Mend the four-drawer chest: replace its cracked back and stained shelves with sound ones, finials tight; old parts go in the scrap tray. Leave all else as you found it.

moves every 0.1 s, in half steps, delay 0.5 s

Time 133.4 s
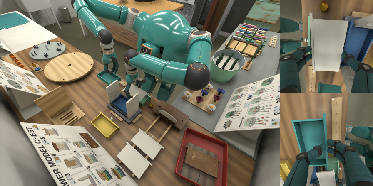C549 R459638416500600501565499576001t500491645i512509647m488509646e415557473 L493645382502600502441503419074t500547645i512456646m488456646e550575335

L491502484500510500500
L486502475
L480502469
L471504463
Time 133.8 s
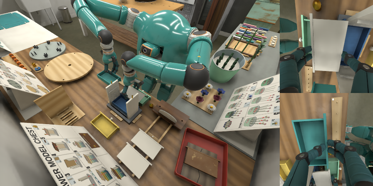C549 R459638416500600501565499576001t500491645i512509647m488509646e415557473 L490645379502600502439502421074t500547645i512456646m488456646e549575336

L466506460
L472510465
L479514475
L486516483
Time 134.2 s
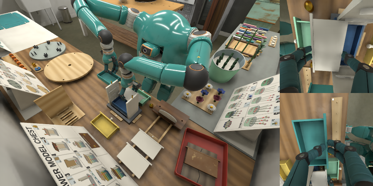C549 R459638416500600501565499576001t500491645i512509647m488509646e415557473 L487646374502600502436503423074t500547645i512456646m488456646e549576336

L493514490
L497508497
hold
hold
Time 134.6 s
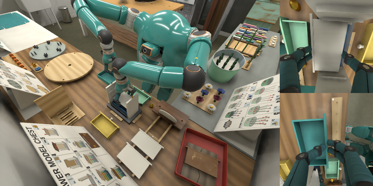C549 R459638416500600501565499576001t500491645i512509647m488509646e415557473 L481648367502600502436503423074t500547645i512456646m488456646e547578336

hold
Lt500494500i500504500m500505500
Lt500499500i500500501m500500501
Lt500501500i500498500m500498500
